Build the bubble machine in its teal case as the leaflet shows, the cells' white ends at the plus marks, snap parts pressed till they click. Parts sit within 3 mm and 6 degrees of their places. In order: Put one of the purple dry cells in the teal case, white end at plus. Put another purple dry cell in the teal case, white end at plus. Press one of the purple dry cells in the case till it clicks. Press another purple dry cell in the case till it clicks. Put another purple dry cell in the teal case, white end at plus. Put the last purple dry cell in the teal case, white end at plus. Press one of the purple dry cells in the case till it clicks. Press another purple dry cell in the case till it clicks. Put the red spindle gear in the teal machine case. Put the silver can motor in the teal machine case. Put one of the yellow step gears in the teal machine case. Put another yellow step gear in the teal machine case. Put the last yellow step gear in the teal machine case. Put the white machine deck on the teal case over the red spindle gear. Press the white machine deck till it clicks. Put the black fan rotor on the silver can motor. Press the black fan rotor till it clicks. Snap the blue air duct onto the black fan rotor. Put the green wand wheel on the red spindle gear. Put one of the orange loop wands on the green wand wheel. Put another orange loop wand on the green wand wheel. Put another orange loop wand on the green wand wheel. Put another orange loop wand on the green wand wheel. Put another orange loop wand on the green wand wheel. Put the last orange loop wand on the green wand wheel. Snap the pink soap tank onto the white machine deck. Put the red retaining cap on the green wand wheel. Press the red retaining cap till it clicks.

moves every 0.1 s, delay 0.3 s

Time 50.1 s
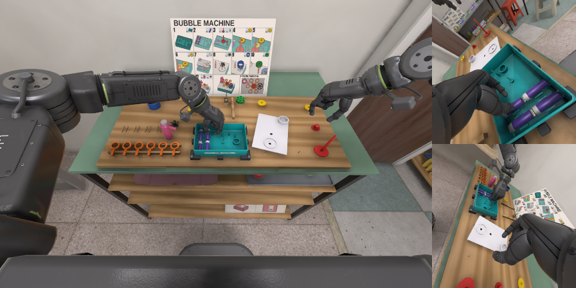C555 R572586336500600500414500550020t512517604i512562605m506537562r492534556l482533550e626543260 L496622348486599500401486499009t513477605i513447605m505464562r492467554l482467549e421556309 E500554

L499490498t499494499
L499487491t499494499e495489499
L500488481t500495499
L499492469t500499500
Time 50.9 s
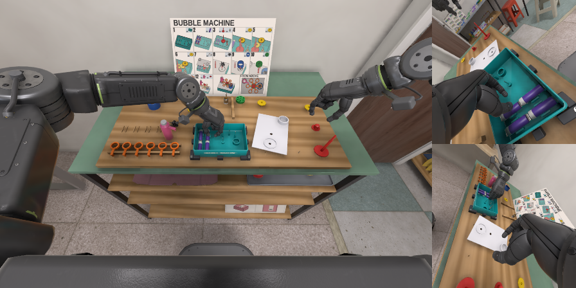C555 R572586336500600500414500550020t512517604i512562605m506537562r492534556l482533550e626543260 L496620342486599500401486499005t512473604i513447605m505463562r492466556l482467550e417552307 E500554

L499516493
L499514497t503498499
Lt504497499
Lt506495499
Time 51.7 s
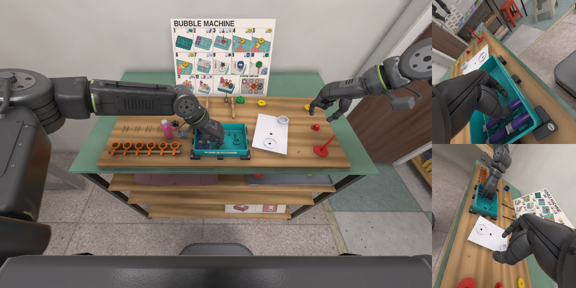C555 R572586336500600500414500550020t512517604i512562605m506537562r492534556l482533550e626543261 L496623336486599501401486499011t509479604i513447605m505463562r492466556l482467550e416553308 E500554

R503502499500502500500t501503500i501499500 L499500498t508491499
R510506498500505500500t501513498i502489498m500500498r500500498l500500499 L499489498t509490499e498494499
R521513496500510500500t500503500i500498500m499500500r500500499l500499500 L494476502499499498500e492489496
R531520494500515500500t501512497i501489498m500500499r500500499l500500499 L485466510500497497500t507492499e485484492
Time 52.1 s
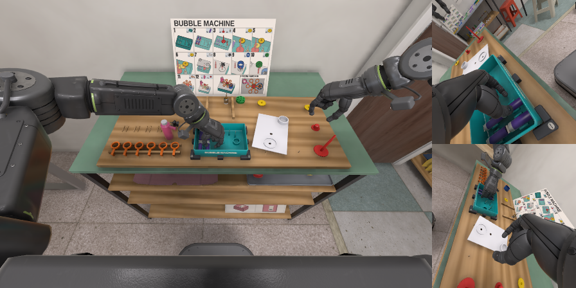C555 R572586336500600500414500550020t512517604i512562605m506537562r492534556l482533550e626543260 L496623336485599501401485499011t510478605i513447605m505463562r492466556l482467550e416553307 E500554

R538524492500518500500t499494501i499505501m500500501r500500501l501500501 L472461519500495497500t498501500
R540526492500520500500 L461460526500494496500t495505501
R535523494500518500500 L452463533500493495500t495505501
R527518495500514499500 L448467537500493495500
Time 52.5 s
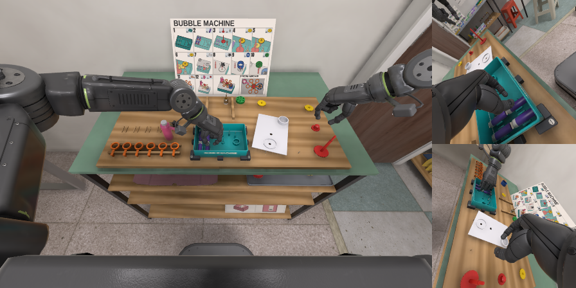C555 R579591335500600500420500560006t513527603i513554604m505536561r492534555l482533549e628548253 L493616337487599500401487497001t519469604i513447605m505463562r492466556l482467550e411548304 E500554

R517511497500509499500 L445471538500493495500t498502500
R509505498 L444474539501493496500e484499489
L444477539501493496500e488500491
L445479538501493496500e492498493
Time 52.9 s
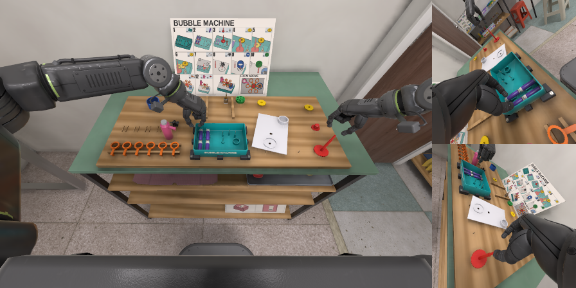C555 R591599334499600500433500574017t512519604i513561605m505536562r492534556l482533550e629553246 L478604348493600499401493489006t513474605i513447605m505463562r492466556l482467550e402548299 E500554

Rt501500500 L451482533501493496500
L462485526501495497500
L475490517501496498500
L487495508
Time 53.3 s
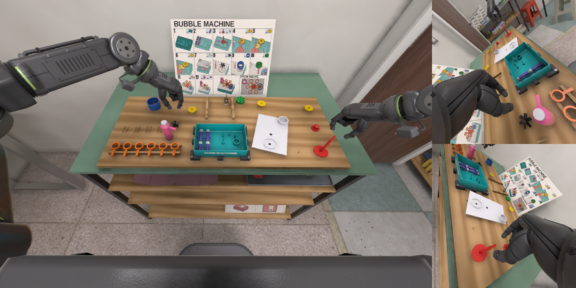C555 R592600334500600500435500576018t512518604i513561605m505536562r492534556l482533550e630554246 L460597361498600499402498482007t512475605i513447605m505463562r492466556l482467550e399548296 E500554

hold
hold
hold
R499508499t500502500i500498500
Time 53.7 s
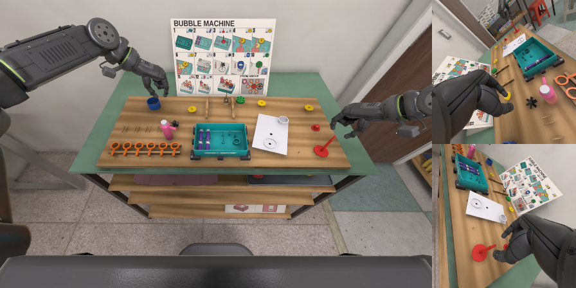C555 R592600333500600500435500576018t513518604i513561605m505536562r492534556l482533550e630554246 L452594366501600500403501477007t512475605i513447605m505463562r492466556l482467550e399548296 E500554

R498517500t500505500i500496500
R498527500
R498531500i500496500
R499528499t500509498i501491498m500500499r500500499l500500499
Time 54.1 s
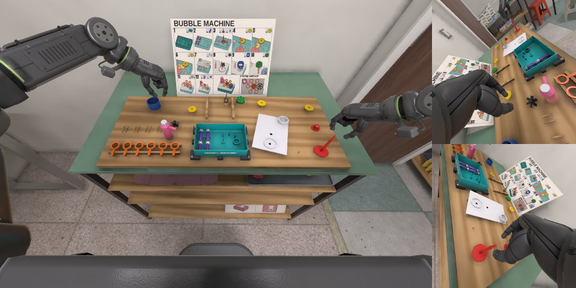C555 R592602334500600500435500576015t513520604i513559605m505536562r492534556l482533550e630554246 L452594366500600500403500477007t512475605i513447605m505463562r492466556l482467550e398548296 E500554

R499522498t500501500i500499500m499500500r500499500l500500499
R500513498t501508498i501492498m500500499r500500499
Rt502519493i503482493m500500498r500500498l500500498
Rt499496501i499503501m500500501r500500501l500500501
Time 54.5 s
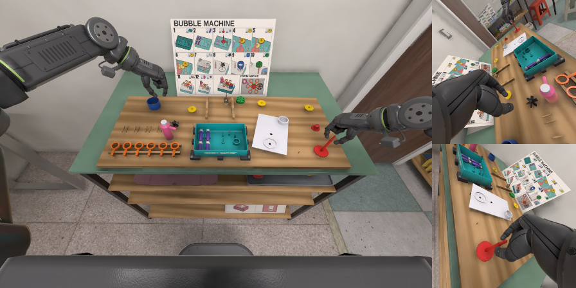C555 R592612334500600500435500576005t513527604i513552604m505536562r492534555l482533550e629554248 L452594366500600500403500477007t512475605i513447605m505463562r492466556l482467550e398548296 E500554

Rr500500501
R499499499t499490502i498509502l500500501
Rt500495501i499504501
R499499499t500506500i500496500
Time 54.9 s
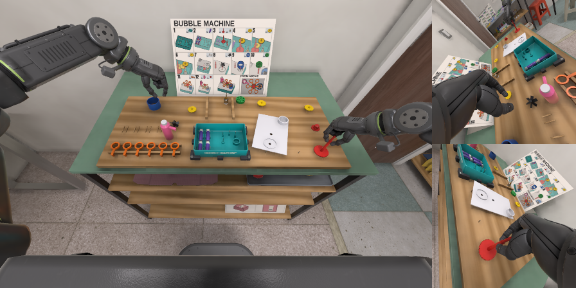C555 R592613334500600500435500576005t513527604i513552605m505536562r492533555l482533550e630554248 L452594366500600500403500477007t512475605i513447605m505463562r492466556l482467550e398548296 E500554

R499500499t500507500
R499501499t500507500i501494500
Rt500505500i500495500
Rt500505500i500495500
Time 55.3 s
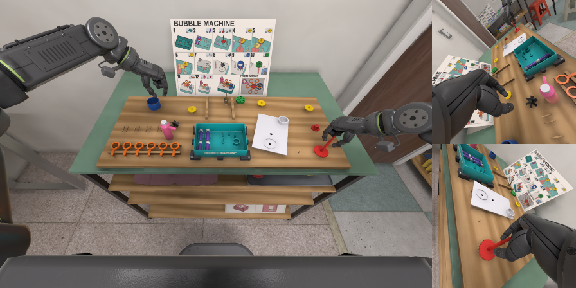C555 R592613334500600500435500576005t512527605i513552605m505536563r492534555l482533550e629554248 L452594366500600500403500477007t512475605i513447605m505463562r492466556l482467550e398548296 E500554

hold
R500495499t501505498i501495498m500500499
R500486499t501509496i501491496m500500497r500500498l500500498
R496481500l501500498
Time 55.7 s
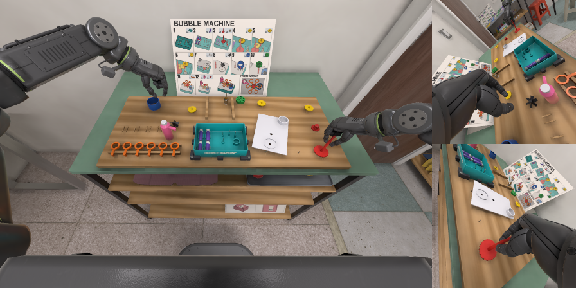C555 R592614334500600500435500576000t512531605i513549606m505536563r492534555l482533550e629554248 L452594366500600500403500477007t512475605i513447605m505463562r492466556l482467550e399548296 E500554

R489482500500499500500t501510497i502491497m500500497r500500497
R478486501500497500500m500500497l501501498
R467489502500496500500r500500498
R455490504500495500500i501490497m500500497r500500498l500500498
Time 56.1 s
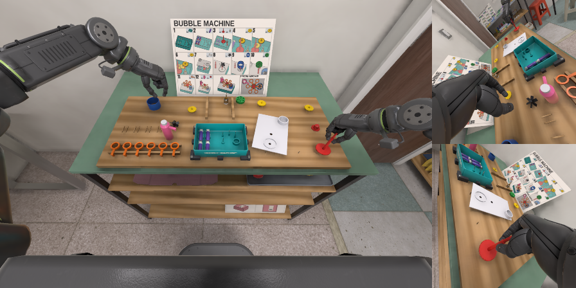C555 R591609334500600500435500576000t512531604i513548605m505537560r492534553l482533548e629554248 L452594366500600500403500477007t512475605i513447605m505463562r492466556l482467550e398548296 E500554

R445489505500494500500
R438488505500492500500m500500497r500500498l500500498
R434487505500492500500
R432486505500492500500m500500498r500500498l500501498
